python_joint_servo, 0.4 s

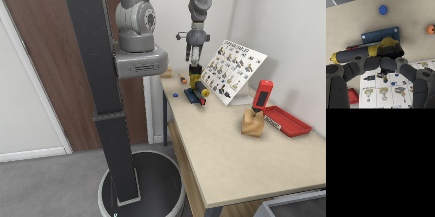R joints -45 11 -27 142 0 35 -67, 359 102 1016, -3 -1 -100, 37 93 -2, 1, tips 0 -14 158, 30 108 170, 0 10 160, -30 107 169. Torso joints 860. Base. Camera -32 -681 1295, 22 81 -54, 96 -28 -1
arm.servo_j([-0.779, 0.189, -0.465, 2.483, 0.002, 0.609, -1.161])
arm.gripper.move(0.001)
arm.move_thumb(0.000, -0.014, 0.158)
arm.move_index(0.030, 0.108, 0.170)
arm.move_middle(0.000, 0.010, 0.160)
arm.move_ring(-0.030, 0.107, 0.169)
torso.move(0.860)
base.move(0.000, 0.000, 0.000)

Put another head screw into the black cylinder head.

arm.servo_j([-0.778, 0.183, -0.465, 2.493, 0.002, 0.603, -1.161])
arm.gripper.move(0.000)
arm.move_thumb(0.000, -0.011, 0.157)
arm.move_index(0.030, 0.107, 0.169)
arm.move_middle(0.000, 0.006, 0.159)
